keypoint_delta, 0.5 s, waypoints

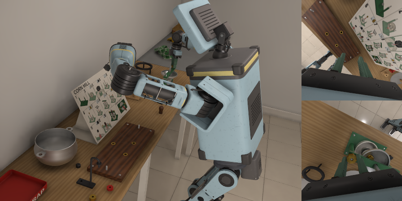R 246 851 2153, -1 100 0, 28 0 -96, 28. L -72 742 1482, -1 100 1, -36 -1 93, 39. Base. Camera 1020, 5 47 88, 99 -10 0

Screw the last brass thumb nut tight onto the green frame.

R499501500453499468549500531 L500500500 B500500500
